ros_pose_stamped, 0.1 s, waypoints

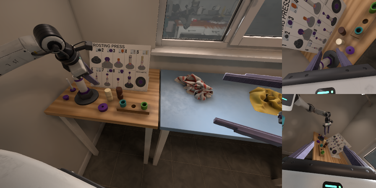R 417 -119 293, 20 97 -15, 90 -12 43, 128. L 503 426 181, 49 13 -86, -55 -72 -42, 62. Base. Camera 148 28 498, 69 25 -68, 34 -94 0
right_pose: {position: {x: 0.4171, y: -0.1188, z: 0.2931}, orientation: {x: -0.465, y: -0.598, z: -0.584, w: 0.290}}
right_gripper: {position: 0.1280}
left_pose: {position: {x: 0.5027, y: 0.4261, z: 0.1814}, orientation: {x: -0.903, y: 0.339, z: -0.217, w: 0.152}}
left_gripper: {position: 0.0617}
base: {forward: 0.0000, left: 0.0000, turn_left: 0.000}

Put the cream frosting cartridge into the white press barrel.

right_pose: {position: {x: 0.4170, y: -0.1183, z: 0.2928}, orientation: {x: -0.465, y: -0.598, z: -0.584, w: 0.290}}
left_pose: {position: {x: 0.5032, y: 0.4063, z: 0.1625}, orientation: {x: -0.931, y: 0.163, z: -0.298, w: 0.132}}
base: {forward: 0.0000, left: 0.0000, turn_left: 0.001}
